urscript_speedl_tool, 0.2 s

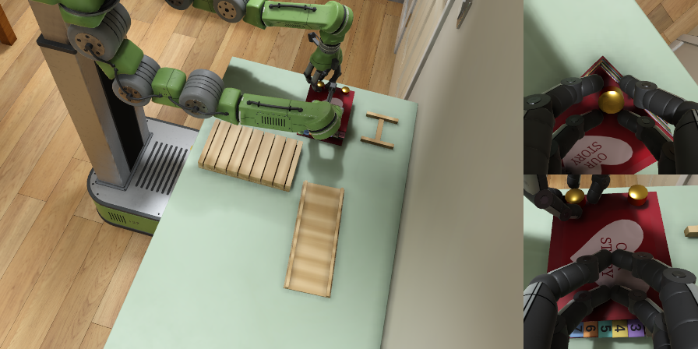R 256 1146 919, 22 70 68, 96 -1 -29, 0, tips 19 -5 146, 18 8 146, -18 6 145, -18 -7 145. L 246 1155 1038, 0 100 0, 87 0 49, 13, tips 19 15 147, 18 -15 147, -18 -15 146, -18 15 146. Base. Camera 1219, 5 85 52, 100 -6 0

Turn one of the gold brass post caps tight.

speedl(in_tool([0.000, 0.000, 0.000, 0.00, 0.00, 0.00]), a=5) # right
rq_move(255) # right
set_thumb([0.000, 0.000, 0.000]) # right
set_index([0.000, 0.000, 0.000]) # right
set_middle([0.000, 0.000, 0.000]) # right
set_ring([0.000, 0.000, 0.000]) # right
speedl(in_tool([-0.001, 0.004, -0.004, -0.01, -0.02, -2.08]), a=5) # left
rq_move(228) # left
set_thumb([0.000, 0.000, 0.000]) # left
set_index([0.000, 0.000, 0.000]) # left
set_middle([0.000, 0.000, 0.000]) # left
set_ring([0.000, 0.000, 0.000]) # left
set_base([0.000, 0.000, 0.00])
